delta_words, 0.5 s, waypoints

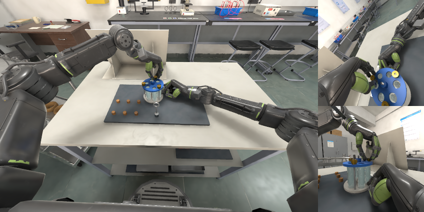R 18 397 450, -83 56 1, -36 -55 75, 0, tips 21 44 81, 17 49 125, 6 43 74, -10 41 66, -22 39 60. L -19 311 477, 7 100 4, -81 8 -58, 15, tips 20 -32 123, 25 -60 124, 4 -63 125, -10 -43 56, -22 -42 51. Base. Head 2 48. Camera 1274, 0 74 67, 100 0 0

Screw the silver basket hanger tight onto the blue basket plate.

R right 1 down 5 tipaway 0 open 1t500500500i500500499m500500500r500499501l500500501 L down 1 ccw 5 open 5t496503501i499496501m502499500r500502506l500502506 B501500501 E497499
